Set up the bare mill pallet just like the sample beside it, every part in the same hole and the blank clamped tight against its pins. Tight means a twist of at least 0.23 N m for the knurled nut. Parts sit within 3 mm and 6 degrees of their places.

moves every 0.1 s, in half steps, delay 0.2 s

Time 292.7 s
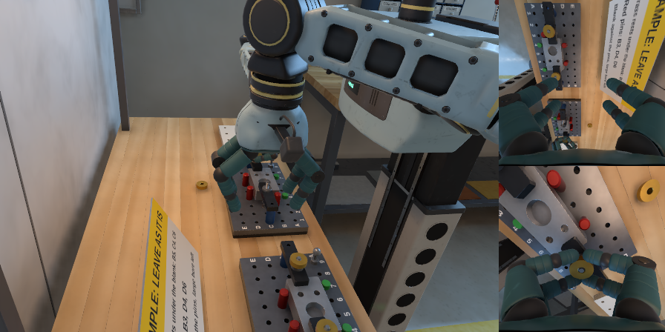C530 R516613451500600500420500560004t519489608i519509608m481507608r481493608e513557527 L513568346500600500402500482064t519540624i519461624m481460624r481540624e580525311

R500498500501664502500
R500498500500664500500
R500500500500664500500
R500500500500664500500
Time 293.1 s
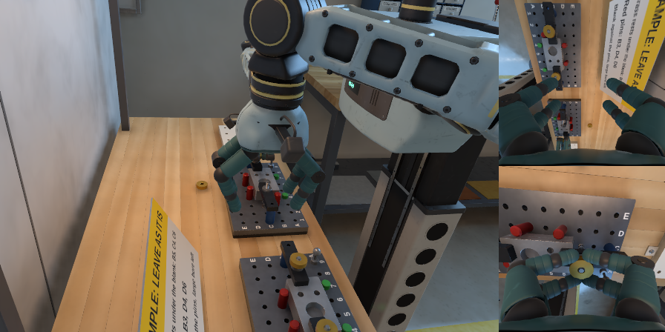C530 R516613451500600500495500600003t519489608i519508609m481507608r481493609e515561527 L513568346500600500402500482064t519540624i519461624m481460624r481540624e580525311

R500498500500662500500e509520498
R498498501500662500500
R500500503500664500500
R500500503500664500500
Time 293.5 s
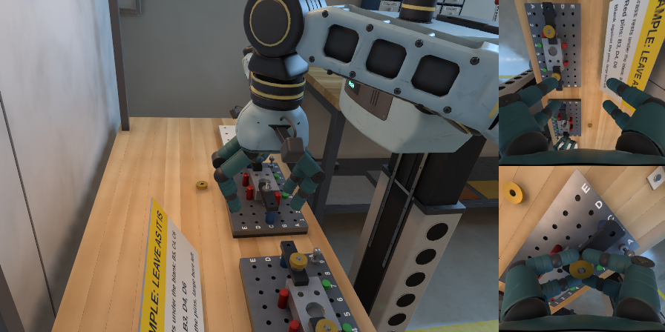C530 R516614451500600500573500568003t519489608i519508609m481507608r481493608e516565527 L513568346500600500402500482064t519540624i519461624m481460624r481540624e580525311

R500500503500664500500
R500498503500664500500
R500498503500664500500
R500500503500664500500
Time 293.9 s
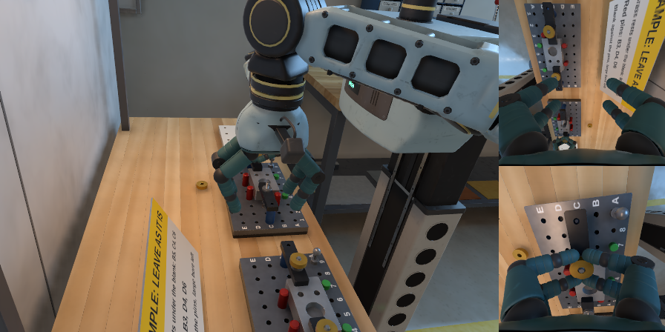C530 R516614451500600500599500487003t519489608i519508609m481507608r481493608e519569527 L513569346500600500402500482064t519540624i519461624m481460624r481540624e580524311

R500500503500660500500
R501500502500640500500
R501498502500612500500i500496497m500496497r500504497
R501498502500574500500t500501500i500499499m500498499r500501499
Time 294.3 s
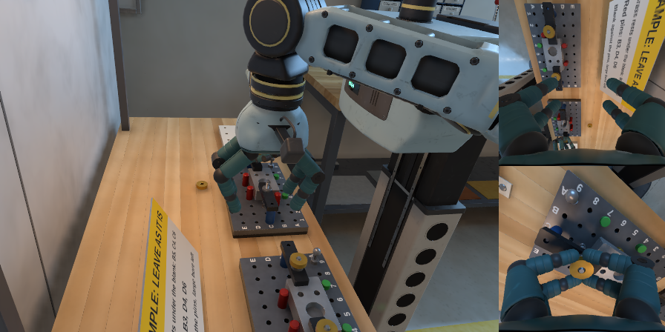C530 R516614451500600500563500422003t519489608i519508609m481507608r481493608e521573526 L513568346500600500402500482064t519540624i519461624m481460624r481540624e580524311

R503498503500544500500t500499500i500501500m500501500r500499500
Rt500497500i500503500m500503500r500497500
Rt500495500i500505500m500505500r500495500
Rt500493500i500507500m500509500r500491500
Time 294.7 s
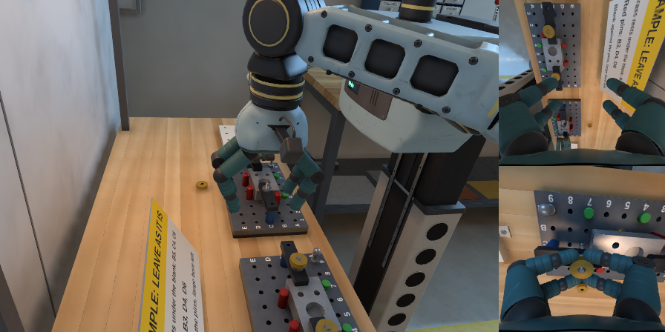C530 R516613451500600500525500403006t519488609i519510609m481508609r481492609e523577525 L513569346500600500402500482064t519540624i519461624m481460624r481540624e580524311

R501500502i500507500m500509500r500491500
Rt500499501i500506500m500508500r500494500
R501500502t500502500i500501500m500502500r500498500
R501500502500496500500t500502500m500499500r500501500
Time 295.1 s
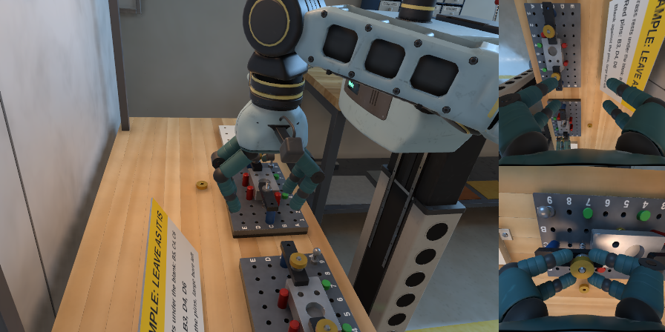C530 R516614451500600500524500403020t519482609i519517609m481517609r481483609e523577525 L513568346500600500402500482064t519540624i519461624m481460624r481540624e580525311

R501500502500476500500
R501500502500448500500i500499500
R501498502500408500500
R501498502500374500500
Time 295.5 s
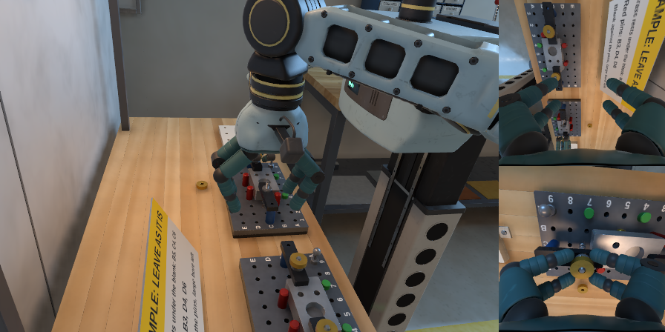C530 R516614451500600500533500406017t519484609i519517609m481517609r481484609e522576525 L513569346500600500402500482064t519540624i519461624m481460624r481540624e580525311

R501498502500350500500
R501500502500340500500
R501500502500336500500
R503500503500336500500
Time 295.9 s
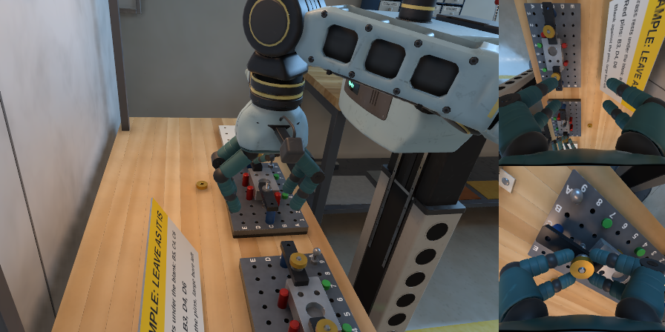C530 R516614451500600500587501451017t519484609i519517609m481516609r481484609e520572526 L513569346500600500402500482064t519540624i519461624m481460624r481540624e580525311

R503498503500336500500
R503498503500336500500
R501498502500336500500
R501498502500336500500
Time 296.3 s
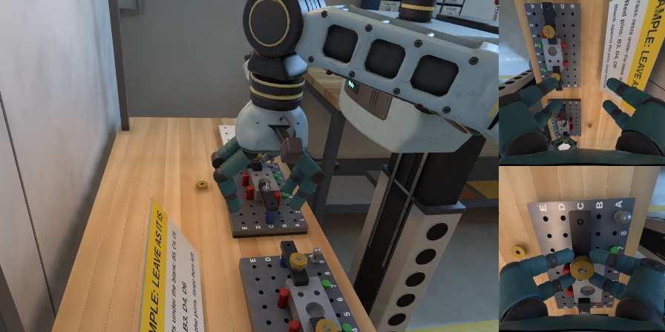C530 R516614451500600500593500536017t519484609i519517609m481516609r481484609e517567527 L513569346500600500402500482064t519540624i519461624m481460624r481540624e580525311

R501500502500336500500
R501500502500334500500
R501500502500334500500
R501498502500334500500e486468499
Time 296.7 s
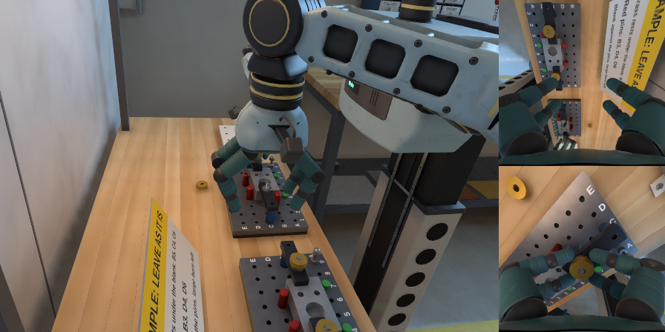C530 R516614451500600500541500591017t519484609i519517609m481516609r481484609e516564527 L513569346500600500402500482064t519540624i519461624m481460624r481540624e580525311

R501498502500336500500
R501498502500336500500
R501498502500336500500
R501500502500336500500
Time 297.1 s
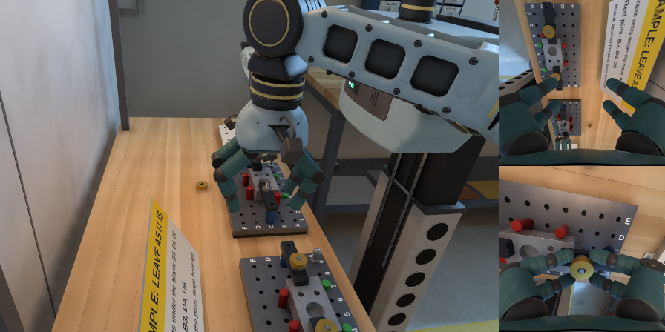C530 R516614451500600500455500589017t519484609i519517609m481516609r481484609e514559527 L513569346500600500402500482064t519540624i519461624m481460624r481540624e580525311

R501500502500336500500
R501500502500336500500
R503500503500336500500
R501498502500336500500
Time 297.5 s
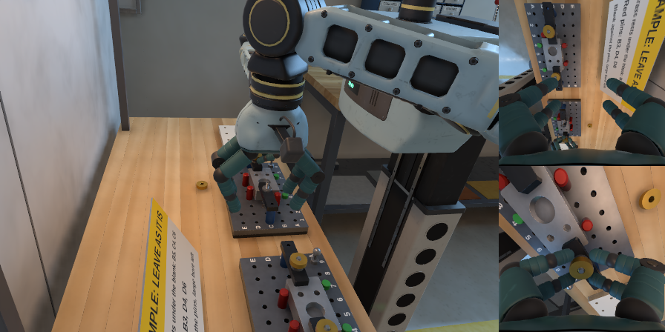C530 R516614451500600500402500522017t519484609i519517609m481516609r481484609e513556527 L513568346500600500402500482064t519540624i519461624m481460624r481540624e580525311

R501498502502334499500
R501498502502338499500t500505500i500495500m500495500r500505500
R501500502500360500500
R503500500500388500500t500505500i500495500m500495500r500505500
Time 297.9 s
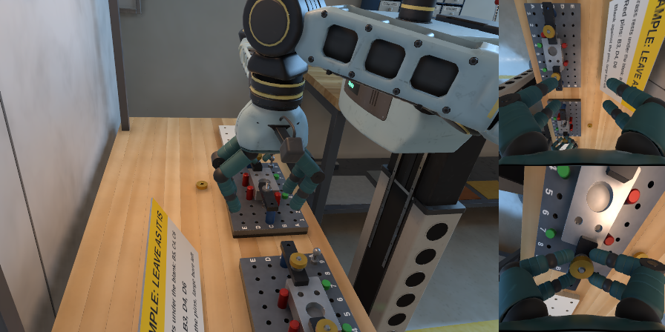C530 R516614451500600500428500430015t519485609i519516609m481516609r481484609e511552527 L513568346500600500402500482064t519540624i519461624m481460624r481540624e580525311

R501500502500430500500t500499500i500495500m500495500r500505500
R501498502500470500500i500499500m500495500r500505500
R501498502500514500500t500501499i500499498m500499499r500501499
R501500502500552500500t500504498i500497497m500498497r500503497
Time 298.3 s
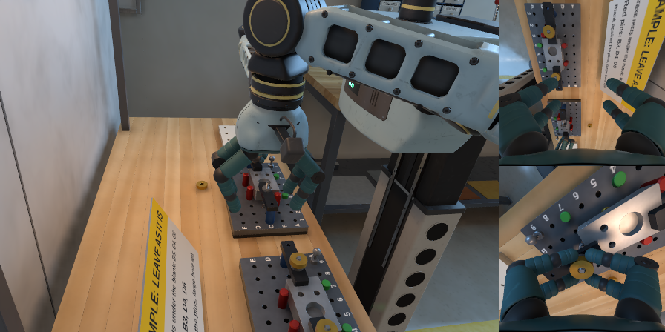C530 R516614451500600500468500405007t519488609i519511610m481510609r481489609e511551527 L513568346500600500402500482064t519540624i519461624m481460624r481540624e580525311

R503500503500592500500t500505498i500495497m500498497
R501500502500626500500m500497497e503510500
R501498502500648500500m500497498r500503498
R501498502500658500500i500496497m500496497r500504497
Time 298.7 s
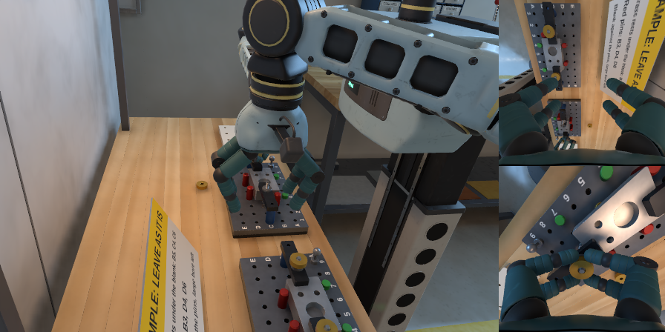C530 R516614451500600500435500424004t519490608i519510608m481510608r481491608e511552527 L513568346500600500402500482064t519540624i519461624m481460624r481540624e580525311

R501498502498662501500t500503498i500495497
R501498502498664501500
R501498502501664502500i500496497
R501498502500664500500
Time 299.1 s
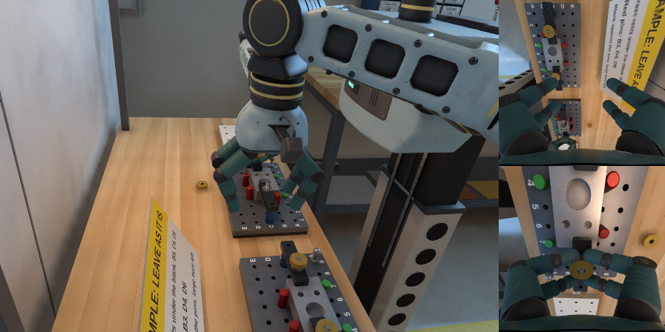C530 R516614451500600500400500499003t519490608i519509608m481509607r481491608e512555527 L513568346500600500402500482064t519540624i519461624m481460624r481540624e580525311

R501498502500662500500
R501498502500664500500
R501498502500664500500
R501498502500664500500
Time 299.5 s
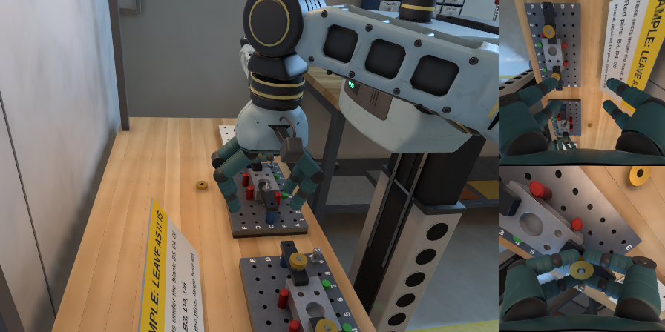C530 R516614451500600500427500568003t519490608i519509608m481509607r481491608e513557527 L513568346500600500402500482064t519540624i519461624m481460624r481540624e580525311

R500498500500664500500
R501498502501664502500e506518498
R501498502501664502500
R501498502500662500500
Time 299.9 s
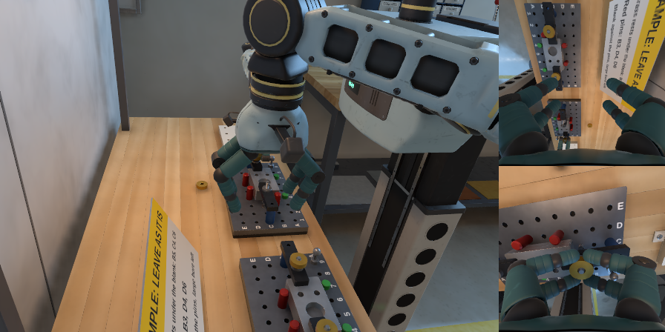C530 R516614451500600500517500598003t519490608i519509608m481509607r481491608e515562527 L513568346500600500402500482064t519540624i519461624m481460624r481540624e580525311

R501498502500662500500
R501498502500662500500
R501498502500664500500
R501498502500664500500
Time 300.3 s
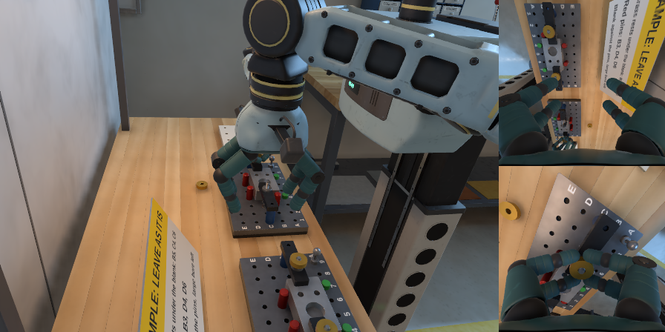C530 R516614451500600500587500550003t519490608i519509608m481509607r481491608e517566527 L513569346500600500402500482064t519540624i519461624m481460624r481540624e580525311

R500498503500664500500
R501498502500664500500
R500498503500664500500
R501498502498660501500
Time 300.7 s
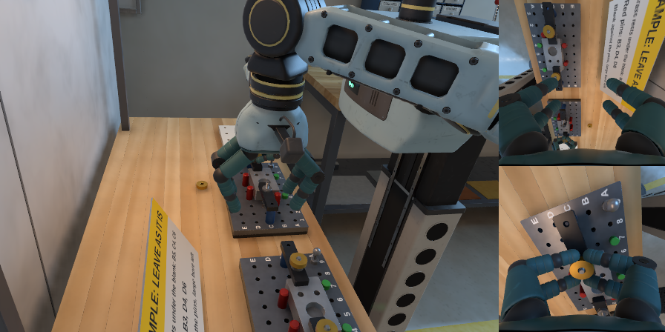C530 R516614451500600500597500476003t519490608i519509608m481509608r481491608e519569526 L513569346500600500402500482064t519540624i519461624m481460624r481540624e580525311

R501498502498638501500
R501498502500612500500i500497498m500497499r500502499
R501498502500574500500t500501499i500499499m500499499r500501499
R501498502500544500500t500499500i500501500m500501500r500499500
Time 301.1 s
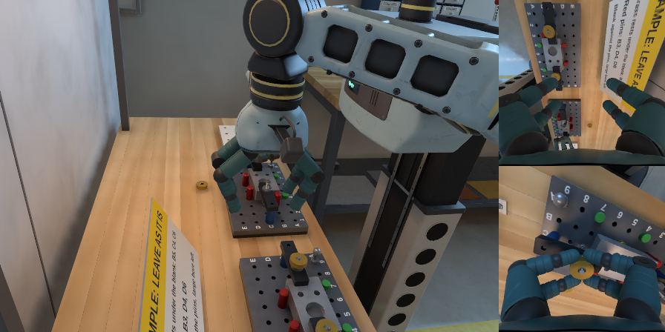C530 R516614451500600500542500409003t519490608i519509608m481509608r481491608e522575525 L513568346500600500402500482064t519540624i519461624m481460624r481540624e580525311

Rt500497500i500503500m500503500r500497500
Rt500495500i500505500m500505500r500495500
hold
hold
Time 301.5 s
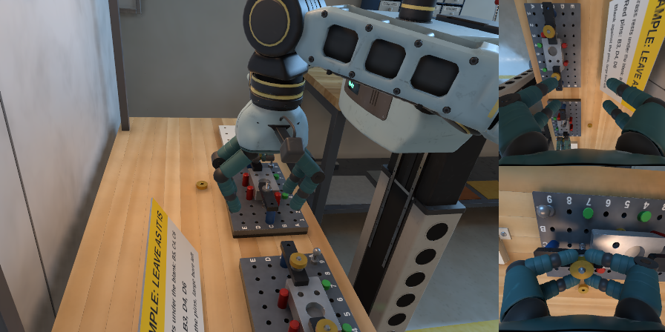C530 R516614451500600500524500403008t519488608i519512609m481511608r481489608e523577525 L513568346500600500402500482064t519540624i519461624m481460624r481540624e580525311

hold
Ri500501500m500501500r500498500
R503500503500496500500
R503500503500476500500t500499501m500501501
R501500502500448500500m500501501r500499501
R501498502500408500500
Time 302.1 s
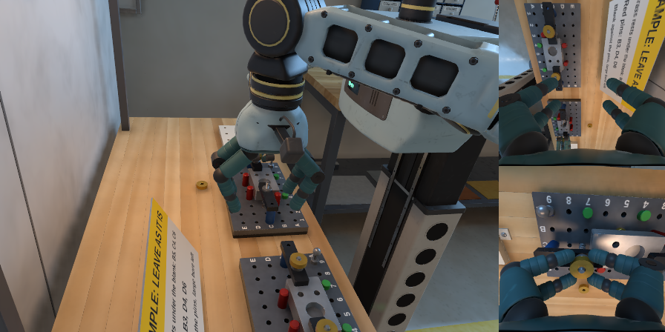C530 R516614451500600500525500403015t519484608i519515609m481515608r481485608e523576525 L513569346500600500402500482064t519540624i519461624m481460624r481540624e580525311

R501498502500374500500i500501500
R501498502500352500500m500501500
R501500502500342500500
R501500502500338500500
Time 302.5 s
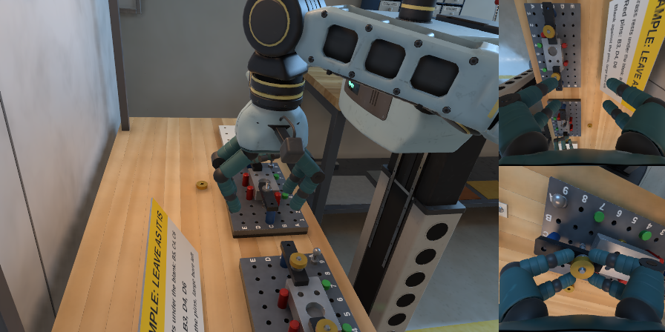C530 R516614451500600500560500420016t519484609i519516609m481516609r481484609e521574525 L513569346500600500402500482064t519540624i519461624m481460624r481540624e580525311

R501500502500336500500
R501498502500334500500
R501498502500334500500
R503498503500334500500
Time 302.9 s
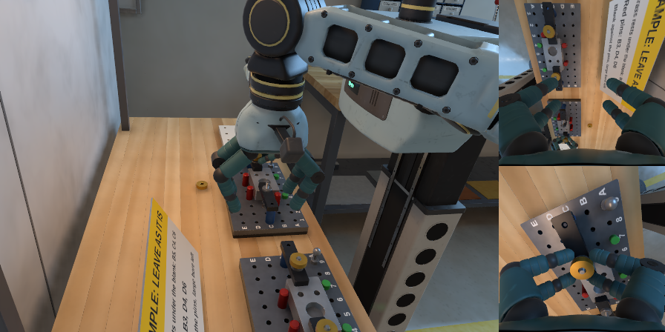C530 R516614451500600500600500493017t519484609i519516609m481516609r481484609e519569526 L513569346500600500402500482064t519540624i519461624m481460624r481540624e580525311

R503498503500336500500e484466503
R501500502500336500500
R501500502500336500500
R501500502500336500500
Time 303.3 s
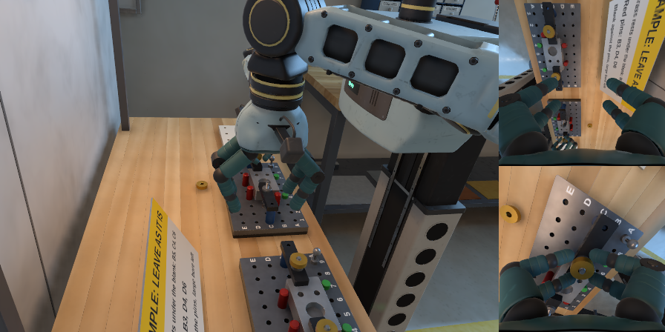C530 R516614451500600500560500580017t519484609i519517609m481516609r481484609e516563527 L513569346500600500402500482064t519540624i519461624m481460624r481540624e580525311

R501498502500336500500
R501498502500336500500
R501498502500334500500
R501498502500334500500
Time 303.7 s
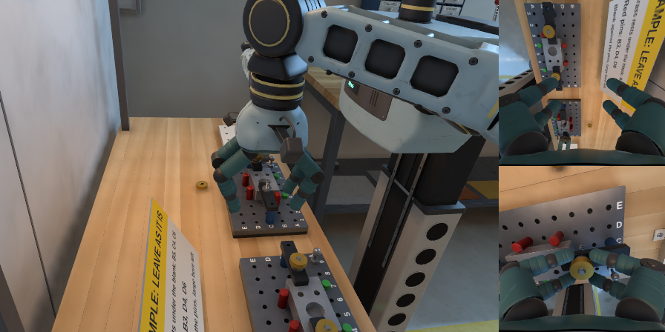C530 R516614451500600500487500599017t519484609i519517609m481516609r481484609e514560527 L513569346500600500402500482064t519540624i519461624m481460624r481540624e580525311

R501500502500334500500
R503500503500336500500
R501500502500336500500
R503500503500336500500
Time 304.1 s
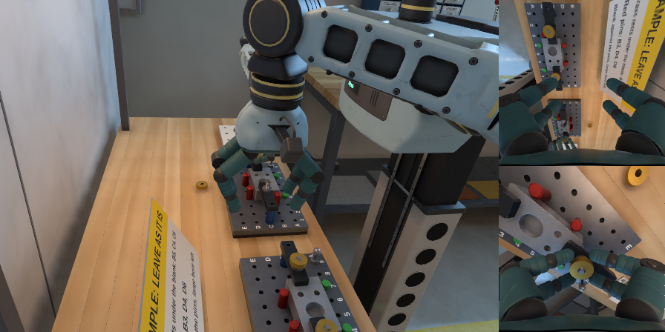C530 R516614451500600500415500552017t519484609i519517609m481516609r481484609e513557527 L513568346500600500402500482064t519540624i519461624m481460624r481540624e580525311

R501498502500336500500
R501498502502336499500
R501498502502340499500t500505500i500495500m500495500r500505500
R501500502500360500500e492474494
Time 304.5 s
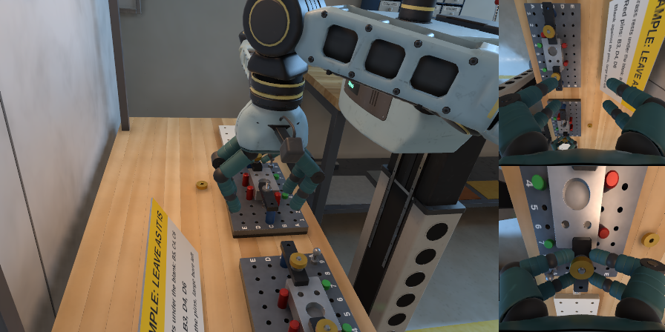C530 R516614451499600500410499457017t519484609i519517609m481516609r481484609e512553527 L513568346500600500402500482064t519540624i519461624m481460624r481540624e580525311

R501500502500388500500t500505500m500495500r500505500
R501500502500430500500t500505500i500495500m500495500r500505500
R501498502500470500500t500499500i500500501m500495500r500505500
R501498502500514500500i500501500m500495500r500500499
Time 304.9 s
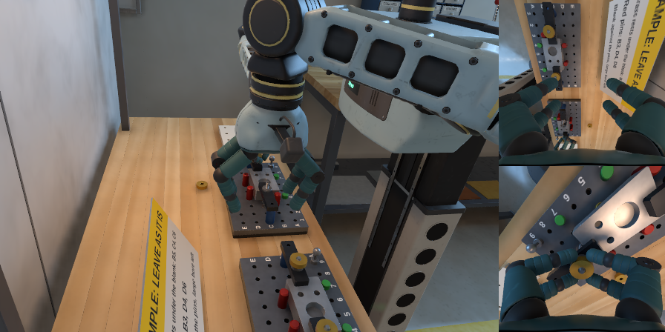C530 R516614451500600500456500410008t519488609i519513609m481512609r481488609e511550527 L513568346500600500402500482064t519540624i519461624m481460624r481540624e580525311

R501500502500550500500m500495500r500499499
R501500502500592500500t500501500i500498499m500499499r500502499
R503500503500624500500t500504498i500494497m500496496r500507496
R503500503500648500500t500507496i500490494m500492493r500511493
